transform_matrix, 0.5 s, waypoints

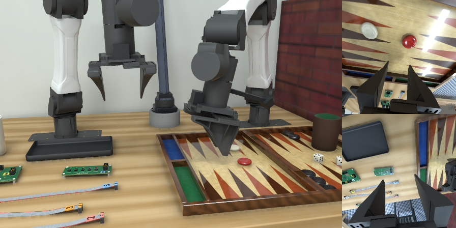R 297 -143 162, -2 3 -100, 1 100 3, 75. L 348 69 45, 0 -21 -98, 100 -3 1, 50. Camera 978 -170 298, -95 19 -26, 19 98 0
right matrix: -1.000 0.005 -0.023 0.297 0.004 1.000 0.028 -0.143 0.024 0.028 -0.999 0.162; gripper: 0.075
left matrix: 0.028 1.000 0.000 0.348 0.977 -0.027 -0.210 0.069 -0.210 0.006 -0.978 0.045; gripper: 0.050

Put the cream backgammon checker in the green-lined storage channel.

right matrix: -1.000 0.005 -0.023 0.297 0.005 1.000 0.028 -0.143 0.024 0.028 -0.999 0.162
left matrix: 0.032 0.999 -0.012 0.277 0.986 -0.033 -0.164 0.130 -0.164 -0.007 -0.986 0.046
